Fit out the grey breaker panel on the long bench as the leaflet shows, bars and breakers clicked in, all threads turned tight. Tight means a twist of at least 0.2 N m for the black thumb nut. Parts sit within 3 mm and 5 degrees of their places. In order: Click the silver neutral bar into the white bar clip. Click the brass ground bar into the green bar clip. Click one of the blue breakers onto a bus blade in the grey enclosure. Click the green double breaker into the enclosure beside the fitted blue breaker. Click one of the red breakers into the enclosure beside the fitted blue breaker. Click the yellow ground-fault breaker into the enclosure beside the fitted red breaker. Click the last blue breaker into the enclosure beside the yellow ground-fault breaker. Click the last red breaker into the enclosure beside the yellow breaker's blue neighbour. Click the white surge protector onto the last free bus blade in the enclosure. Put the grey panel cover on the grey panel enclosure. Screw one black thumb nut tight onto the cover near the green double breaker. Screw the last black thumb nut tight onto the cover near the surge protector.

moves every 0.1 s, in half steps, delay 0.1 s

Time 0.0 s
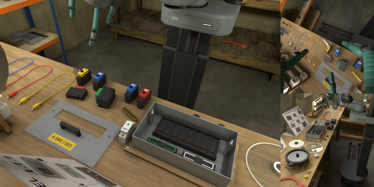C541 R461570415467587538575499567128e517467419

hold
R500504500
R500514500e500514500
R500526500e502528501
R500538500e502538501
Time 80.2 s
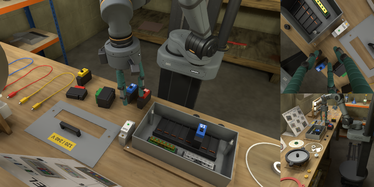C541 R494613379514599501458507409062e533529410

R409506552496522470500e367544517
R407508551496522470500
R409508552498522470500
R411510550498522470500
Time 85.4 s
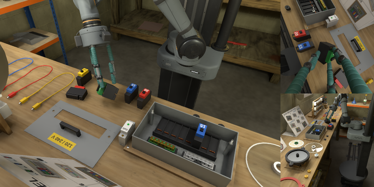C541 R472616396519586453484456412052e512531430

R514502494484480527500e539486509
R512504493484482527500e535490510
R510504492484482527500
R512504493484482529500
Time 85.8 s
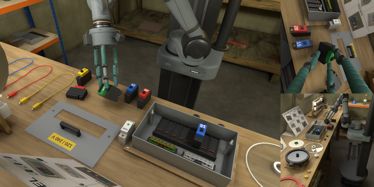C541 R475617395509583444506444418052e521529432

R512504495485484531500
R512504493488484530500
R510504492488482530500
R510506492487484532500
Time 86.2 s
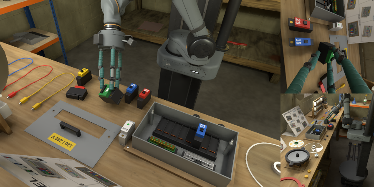C541 R478618393498577436530440426052e528528435

R510506492489484532500
R510506492491484533500
R508508492491486533500e508498508
R507510491489486532500e496496507
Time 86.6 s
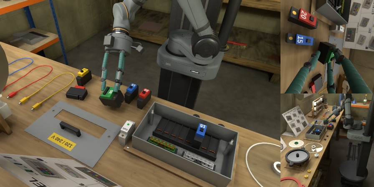C541 R480619391488570429552444436052e532529437

R506512493490486535500e485500508
R504526493490486535500e467514514
R504538495493488533500e460526518
R501532498497492520500e469526514
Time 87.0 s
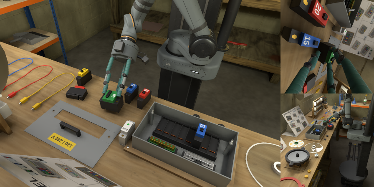C541 R481624390478560423571455445052e529529439

R502516501
R501506502
R500504500499500502510
hold
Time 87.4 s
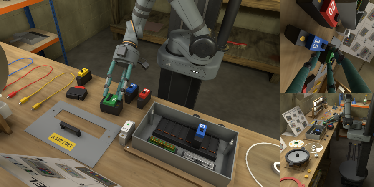C541 R481627390476557421574458447052e525532441

R500504500
hold
hold
hold
hold
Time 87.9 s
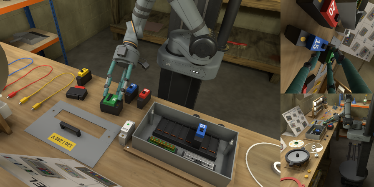C541 R481628390476557421574459448055e525533442

hold
hold
hold
R504486509
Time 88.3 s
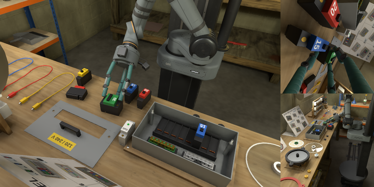C541 R481628390476557421575459448062e525533442

R506470516502498501500
R506462516510492509500
R503464511517484519500
R503468505521478522500
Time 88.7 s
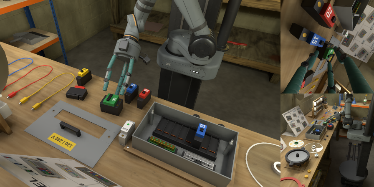C541 R482622393476560423578465449062e530529441

R501472502521478520500
R500474500521478520500
R501474496519476520500
R500474494519476520500
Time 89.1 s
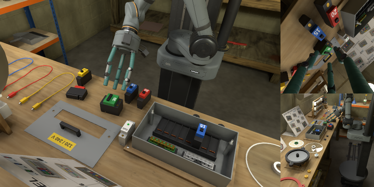C541 R482615393478568430590486459062e539524437

R496478491519476520500
R496484484519474520500
R494488478520474518500
R492494475520474518500
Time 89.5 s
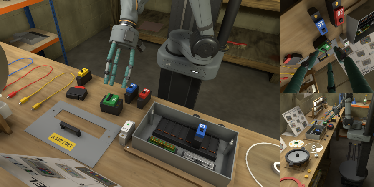C541 R481611391481575437597505477062e544522434

R492500475518474517500
R494508478519474515500
R493514479519472515500
R495528482519472515500
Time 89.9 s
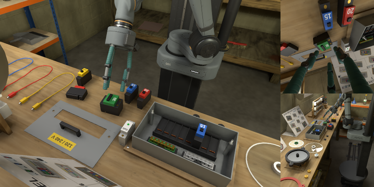C541 R479612385484582446598520502062e543522429

R497538487517474513500
R500526494510484509500
hold
R499500502
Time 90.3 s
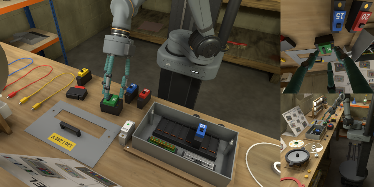C541 R479618383485586451595526516062e540524427

R500500500
R499504498
R498514493501502498500
R494524490
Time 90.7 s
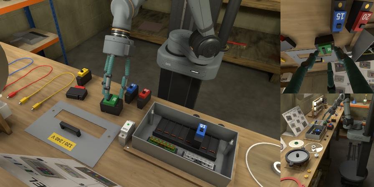C541 R479618383485586451595526516062e540524427

R492520490500502500500
R495510495
R501502498
hold
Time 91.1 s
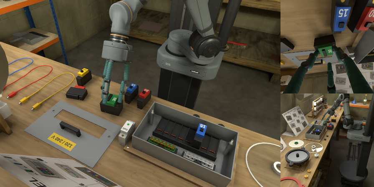C541 R478622381485586451596526515062e538525426

R500500500
R500500500500500500479
hold
R500500500
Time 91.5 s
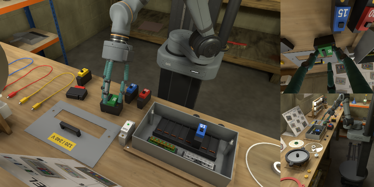C541 R478622381484586451596526515058e538525426

hold
hold
hold
hold
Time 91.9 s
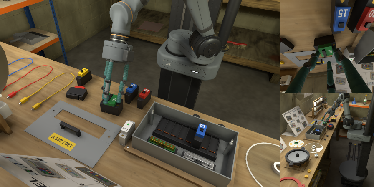C541 R478622381484586451596526515052e538525426

hold
hold
hold
R500478500
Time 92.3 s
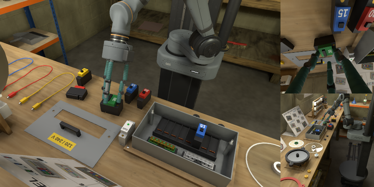C541 R478622381484586451596526515052e538525426

R500452500500498500500
R500422500504488501500
R502402499508476502500
R504392499510470501500
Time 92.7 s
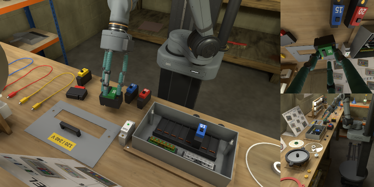C541 R478607381488587453594526524052e542522426

R509394496508470500500
R530410483506468500500
R556432470506468502500
R580460458504468501500
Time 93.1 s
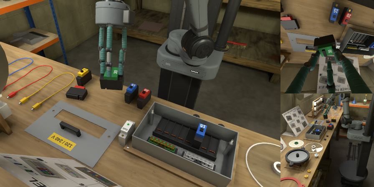C541 R482589379497590456587524543052e542521425

R596484452504468499500
R599498450505468497500
R599500450503468497500
R598500452501468496500
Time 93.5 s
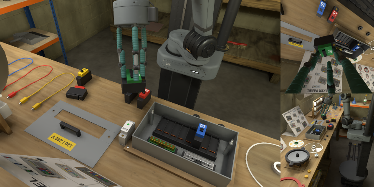C541 R503586369507591460574521563052e550519424

R598498452501468498500
R596498452501468498500
R598498452501468496500
R596498454499468496500
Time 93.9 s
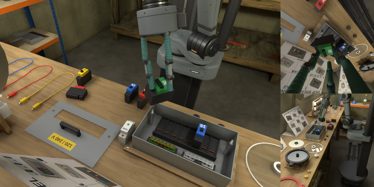C541 R524586358518592465557520580052e556519422

R596498454497468495500e520508481
R598498454497468495500
R598498454495468496500
R594500453495470496500
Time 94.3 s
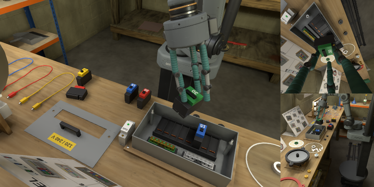C541 R545586348529591469537519591052e560521418

R591504457495470495500
R579530462493468494500
R562560471491468493500
R533584486492470492500
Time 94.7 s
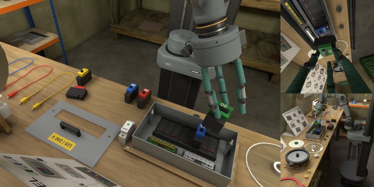C541 R564591339539588474515522596052e562523411

R507594498491474493500
R495582503495484496500
R497560503
R497532503e502512492
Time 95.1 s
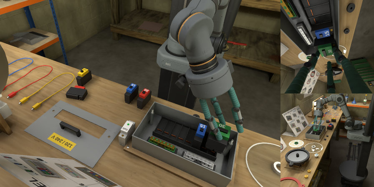C541 R566609338547585477501526597052e559526405

R498510501
hold
hold
R490500508
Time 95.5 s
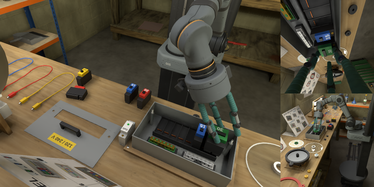C541 R566611338546586477501526597052e559528404

R484502512
R487506511499500498500
R495510505
R500512500
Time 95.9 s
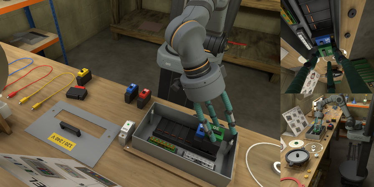C541 R564612340547585476501526596052e558528405

R500510500501500502500
R500508500
R500508500
R499506502
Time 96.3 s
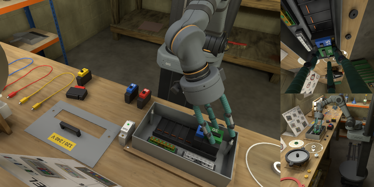C541 R564615340546586477501526597052e558528404

R498502501
hold
R498502499
hold
R498508499
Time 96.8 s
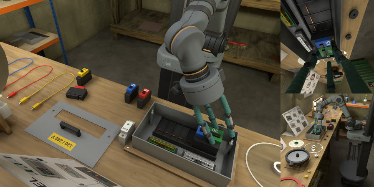C541 R564615340546585477501526597052e558528404

R498514499501500502500
R498520499
R498526499503500505500
R498530499
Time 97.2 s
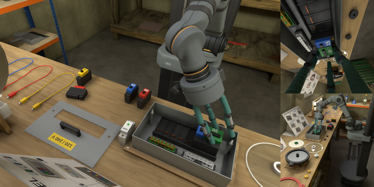C541 R564615340546586476501526597052e558529403

R498530499
R498532499
R498530499
R499502496500500500500
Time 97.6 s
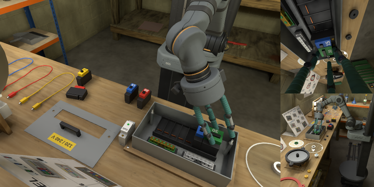C541 R564616340546586477501526597052e558529403

hold
hold
hold
hold
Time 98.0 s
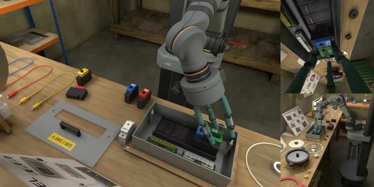C541 R564615340546586477501526597052e558529403

R499500496
R499498498
R499498498501500498500
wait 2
R499500496501500498510
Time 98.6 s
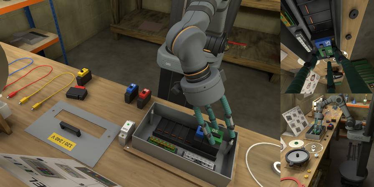C541 R564615340546586477501526597052e558528404

R499502496
hold
hold
hold
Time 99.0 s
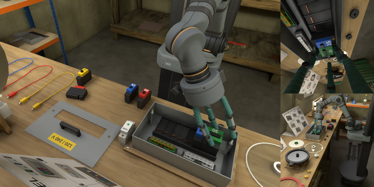C541 R564616339546586477501526597062e558529403

hold
R495480505
R485458510
R465448528
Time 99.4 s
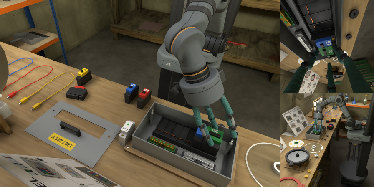C541 R564614339546586477501525597062e557528404

R453452543
R446470552500502500500
R448490552
R451500551e473482524
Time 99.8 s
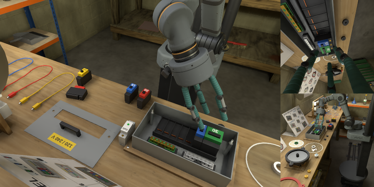C541 R555605347546586476502526597062e555524410

R454502545e460474526
R455502542e454476533
R457502542502502501500e455484535
R456500546e453490541
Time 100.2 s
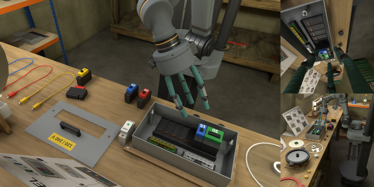C541 R545605357546586476502526597062e548520416

R445500557e440492552
R428500572501502498500e428494567
R420500580e424496574
R421500582e423500576
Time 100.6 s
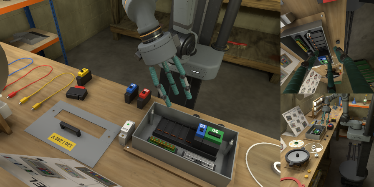C541 R533605369545586475504526597062e537518428

R424500579500502500500e425500577
R424502579e425500577
R423508576e424500572
R432518566501502498500e429504561
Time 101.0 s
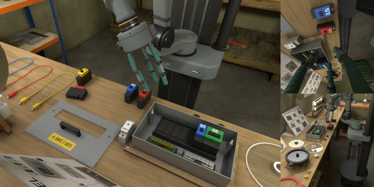C541 R516605387544586474505526596062e521517445

R462534539e452504532
R492542512500502500500e476502504
R505530497e491500495
hold
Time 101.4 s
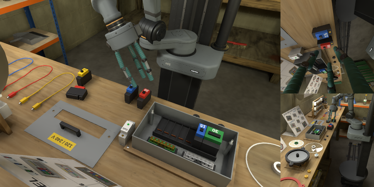C541 R508612396545585474507526596062e510518452

hold
hold
R506512493
R511526489502502501500
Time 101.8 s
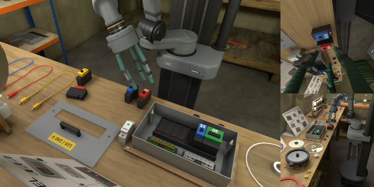C541 R508612396544586474507526596062e510518452

R516532488
R515530490
R512524493
R510518494
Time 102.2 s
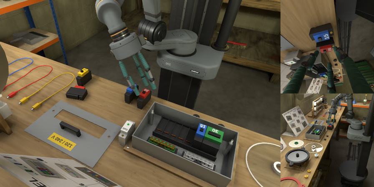C541 R511618393544586474508525597062e509519448

R505512495
R502508499
R502504499
hold
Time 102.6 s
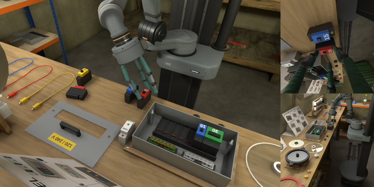C541 R512621393544586474508525597062e508519446

R500500500
R499500502498500499479
hold
hold
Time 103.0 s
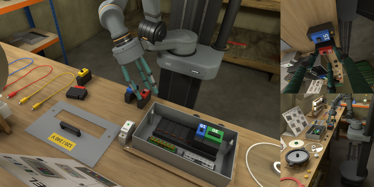C541 R512622392544586474508525596061e508519447

R499500498
hold
hold
hold
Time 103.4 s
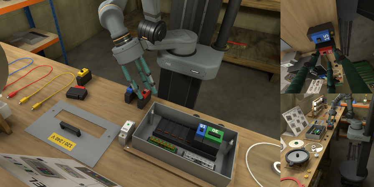C541 R512622393544586474508526596052e507519447

hold
hold
hold
R500476500
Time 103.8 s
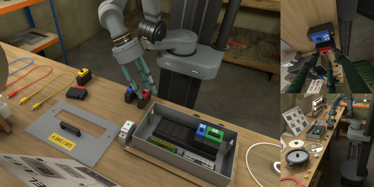C541 R512622393544586473508526596051e507519447

R502448501
R501418502502498501500
R504400499
R515398483500496500500
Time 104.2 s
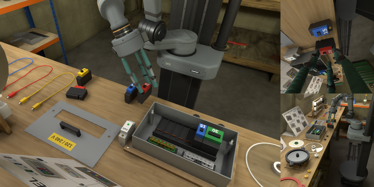C541 R512611393544586474507526596051e512518452

R530412465
R550446439501496498500
R564478420
R571494409499496498500
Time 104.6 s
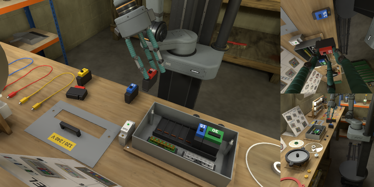C541 R518593386544586475505525597051e516517453

R572498410
R572500412
R570500411498498499500
R570504411
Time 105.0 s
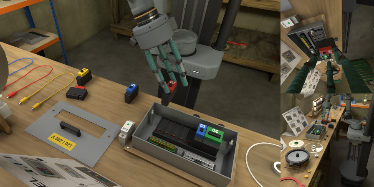C541 R533593367545586476503525597051e519518439

R567518417498498499500
R548550439
R527580462496498499500
R511580482
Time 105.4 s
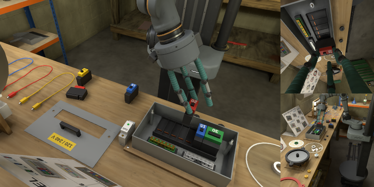C541 R547598350545586478501524597051e523520424

R501562496
R499534502
hold
hold
